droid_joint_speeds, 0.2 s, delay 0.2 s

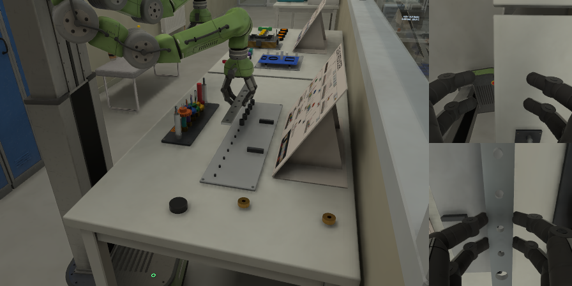R joints -31 -1 48 56 139 125 0, 471 54 92, 2 6 -100, -98 20 -1, 25, tips 18 -21 146, 18 21 146, -18 21 146, -18 -21 146. L joints 58 -32 86 56 125 142 -124, 276 510 170, 0 0 -100, 98 -19 0, 59, tips 18 38 138, 18 -37 138, -18 -38 138, -18 38 138. Torso joints 830. Base. Camera 528 -1045 544, -12 86 -49, 99 12 -3

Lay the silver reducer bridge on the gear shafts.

[-0.28, -0.60, 0.50, 0.34, -0.41, 0.52, -0.13, 0.92, 0.000, 0.000, 0.000, 0.000, 0.000, 0.000, 0.000, 0.000, 0.000, 0.000, 0.000, 0.000, -0.01, 0.02, -0.01, -0.01, 0.00, 0.00, 0.01, 0.53, 0.000, 0.000, 0.000, 0.000, 0.000, 0.000, 0.000, 0.000, 0.000, 0.000, 0.000, 0.000, 0.000, 0.000, 0.000, 0.00]
